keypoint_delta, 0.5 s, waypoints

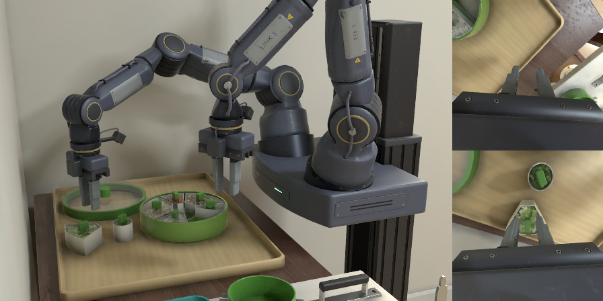R -322 481 1236, 1 100 1, 71 0 -71, 28. L -2 400 1109, 0 100 0, 81 0 -58, 28. Base. Camera 595, 0 28 96, 100 1 0

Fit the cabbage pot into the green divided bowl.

R482510485503500501494500494 L500500500 B500500500
